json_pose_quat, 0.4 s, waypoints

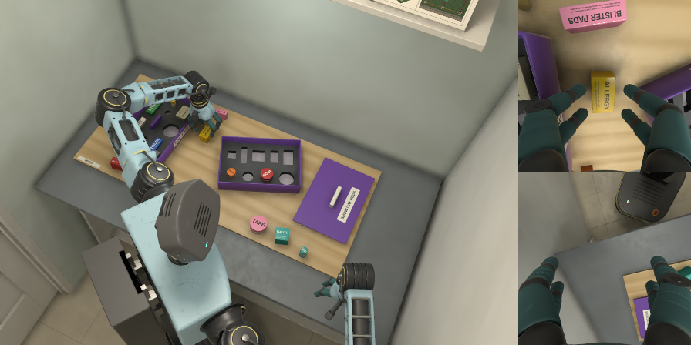R 380 -237 201, 0 0 -100, -33 95 0, 112, tips 19 -66 131, 19 66 131, -19 66 131, -19 -66 131. L 367 547 64, 6 -10 -99, 54 -84 12, 46, tips 19 31 131, 19 -31 131, -19 -31 131, -19 31 131. Base. Camera -50 -452 1555, 28 43 -86, 87 -50 3
{"right": {"position": [0.380, -0.237, 0.201], "rotation": [0.000, -0.166, 0.986, 0.001], "gripper": 0.112, "thumb": [0.019, -0.066, 0.131], "index": [0.019, 0.066, 0.131], "middle": [-0.019, 0.066, 0.131], "ring": [-0.019, -0.066, 0.131]}, "left": {"position": [0.367, 0.547, 0.064], "rotation": [0.057, 0.958, 0.281, 0.016], "gripper": 0.046, "thumb": [0.019, 0.031, 0.131], "index": [0.019, -0.031, 0.131], "middle": [-0.019, -0.031, 0.131], "ring": [-0.019, 0.031, 0.131]}, "base": [0.000, 0.000, 0.000]}

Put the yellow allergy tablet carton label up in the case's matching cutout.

{"right": {"position": [0.381, -0.237, 0.201], "rotation": [0.000, -0.166, 0.986, 0.002]}, "left": {"position": [0.367, 0.546, 0.047], "rotation": [0.061, 0.957, 0.281, 0.019]}}
